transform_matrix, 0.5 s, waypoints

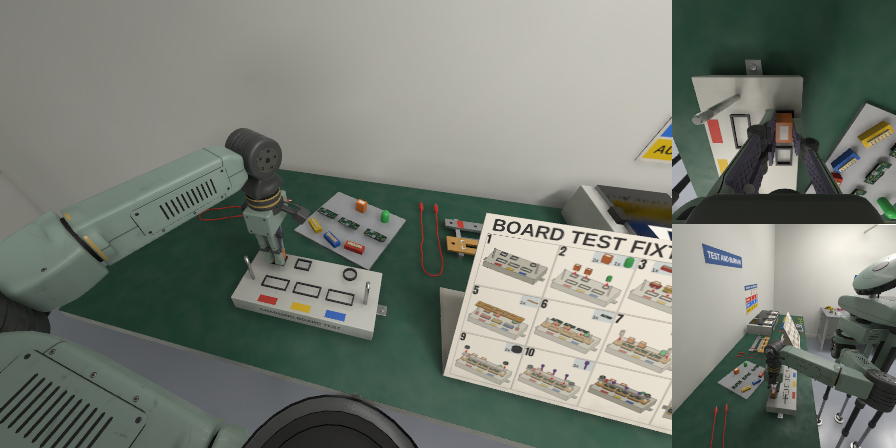R 644 110 70, 0 0 -100, 96 -30 0, 19. Base. Head -3 43. Camera 239 -4 532, 73 -4 -69, -5 -100 0
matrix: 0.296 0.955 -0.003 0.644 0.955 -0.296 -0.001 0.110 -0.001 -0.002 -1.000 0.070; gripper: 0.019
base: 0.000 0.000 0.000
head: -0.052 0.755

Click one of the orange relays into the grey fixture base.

matrix: 0.304 0.953 0.003 0.644 0.953 -0.304 -0.004 0.110 -0.003 0.004 -1.000 0.074; gripper: 0.034
